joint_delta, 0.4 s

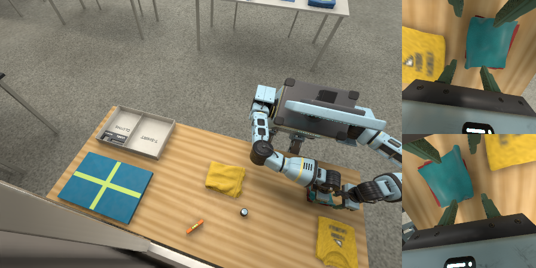R joints 130 -3 -89 83 98 -83 -2, 454 132 90, 0 14 -99, 100 -2 -1, 55. L joints 137 57 -97 119 102 -84 -29, 450 230 87, -1 -13 -99, -100 1 1, 55. Torso joints 309. Base. Camera 908 -321 1136, -51 -19 -84, -32 95 -2

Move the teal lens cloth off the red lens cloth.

R477500485546473526540500 L473528491552468527522500 B500500500
